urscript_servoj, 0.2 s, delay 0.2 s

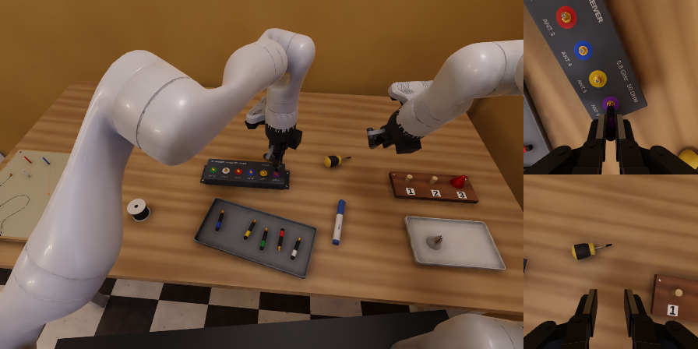R joints -13 6 -14 118 3 30 -2, 500 -330 192, 45 0 -89, 1 -100 0, 27. L joints 48 52 17 54 -14 76 -89, 540 -80 99, 0 1 -100, 83 -56 0, 9. Camera 50 -4 670, 61 -4 -79, -7 -100 0
servoj([-0.2347, 0.1071, -0.2480, 2.0585, 0.0495, 0.5162, -0.0327]) # right
rq_move(173) # right
servoj([0.8295, 0.9040, 0.3047, 0.9368, -0.2367, 1.3345, -1.5610]) # left
rq_move(229) # left

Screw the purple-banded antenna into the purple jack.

servoj([-0.2341, 0.1077, -0.2478, 2.0576, 0.0506, 0.5170, -0.0340]) # right
servoj([0.6897, 0.8971, -0.0349, 0.9326, 0.0309, 1.3139, -1.2155]) # left
rq_move(237) # left
